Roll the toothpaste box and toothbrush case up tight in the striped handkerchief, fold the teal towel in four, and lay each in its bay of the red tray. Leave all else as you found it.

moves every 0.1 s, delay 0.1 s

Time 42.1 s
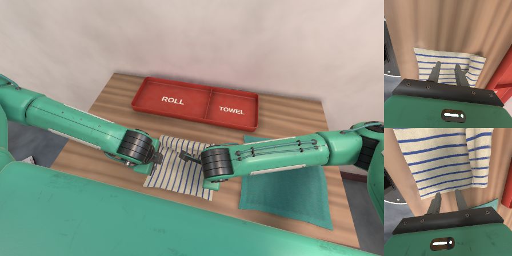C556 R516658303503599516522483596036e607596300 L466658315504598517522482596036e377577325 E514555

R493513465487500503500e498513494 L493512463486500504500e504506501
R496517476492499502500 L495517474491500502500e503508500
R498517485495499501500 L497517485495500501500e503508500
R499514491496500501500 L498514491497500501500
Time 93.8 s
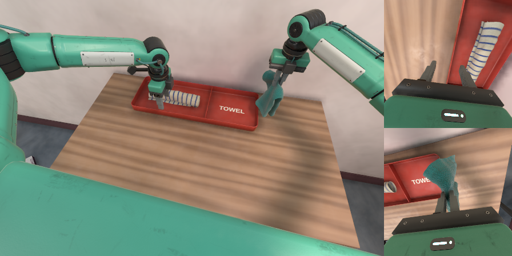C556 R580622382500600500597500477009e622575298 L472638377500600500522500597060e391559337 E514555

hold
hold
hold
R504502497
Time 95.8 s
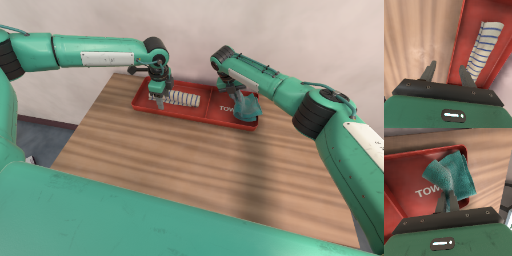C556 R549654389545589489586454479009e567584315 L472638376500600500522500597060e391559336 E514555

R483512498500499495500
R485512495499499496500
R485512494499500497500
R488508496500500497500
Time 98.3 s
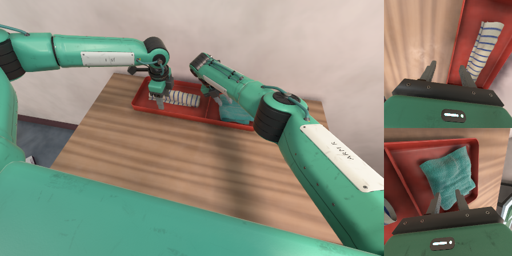C556 R538656388553584487582446480038e553585315 L472638376500600500522500597060e391559337 E514555

R505477494502500510500e544490504
R511470490503499514507e562489502
R526472482503500516500e577494493
R538478474503500516509
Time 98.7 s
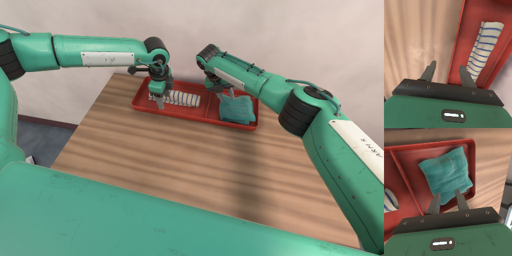C556 R541646386539592492589461479045e580581315 L472638376500600500522500597060e391559336 E514555

R545481470503500514500
R546482469502500513505
R546483470502500513500
R545483471502500513504e560500463
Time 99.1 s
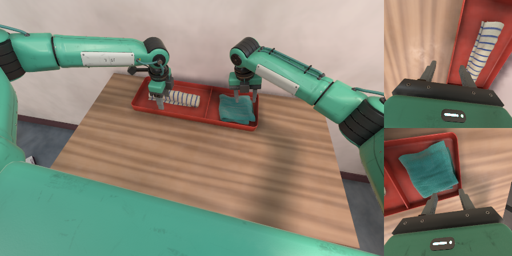C556 R557639376521598496595478478055e605583306 L472638377500600500522500597060e391559337 E514555

R542484473502500512500
R537486476501500510500
R527490483501500507500
R516493489501500505500
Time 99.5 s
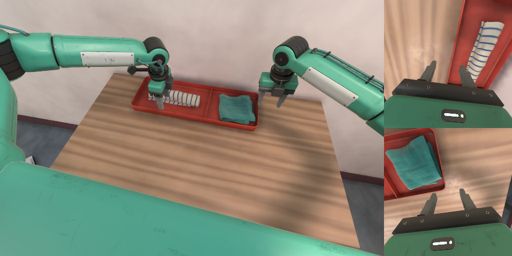C556 R576631365503600500597497477059e630583288 L472638377500600500522500597060e391559337 E514555

R506497495
R502499498
hold
hold
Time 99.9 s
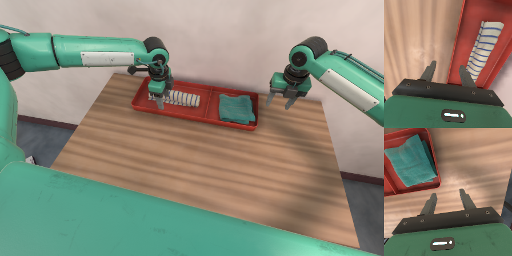C556 R579630363500600500597500477059e632583286 L472638377500600500522500597060e391559337 E514555

hold
hold
R499500500
hold
hold
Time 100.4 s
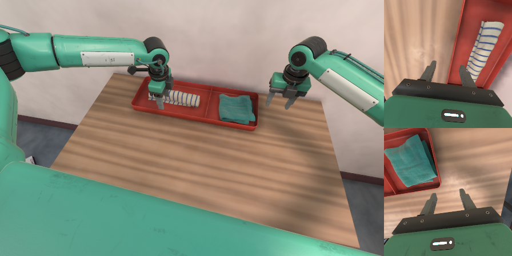C556 R579631363500600500597500477059e632583286 L472638377500600500522500597060e391559337 E514555

R500499499
hold
hold
hold
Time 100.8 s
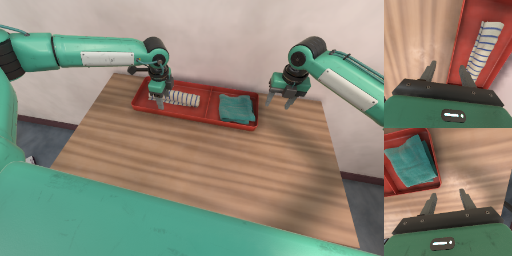C556 R579631363500600500597500477059e632583286 L472638377500600500522500597060e391559337 E514555

hold
hold
hold
hold
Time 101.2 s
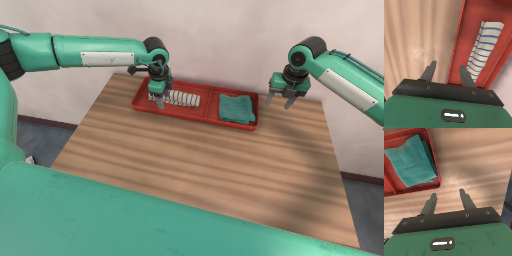C556 R579631363500600500597500477059e632583286 L472638377500600500522500597060e391559337 E514555

done
